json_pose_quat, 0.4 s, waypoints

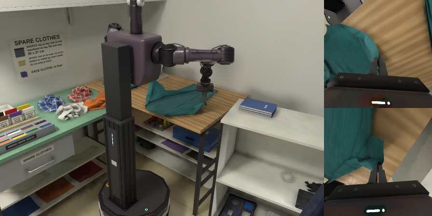R 450 -250 909, 4 0 -100, 53 -85 2, 4. L 420 194 960, 7 0 -100, 61 79 4, 4. Base. Camera -1058 -1090 1661, 70 56 -43, 63 -77 2
{"right": {"position": [0.450, -0.250, 0.909], "rotation": [0.005, 0.961, 0.276, 0.020], "gripper": 0.004}, "left": {"position": [0.420, 0.194, 0.960], "rotation": [0.033, 0.322, 0.946, 0.010], "gripper": 0.004}, "base": [0.000, 0.000, 0.000]}

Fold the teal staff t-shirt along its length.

{"right": {"position": [0.417, -0.267, 0.915], "rotation": [0.005, 0.967, 0.256, 0.019], "gripper": 0.006}, "left": {"position": [0.400, 0.174, 1.003], "rotation": [0.041, 0.322, 0.946, 0.013], "gripper": 0.007}}
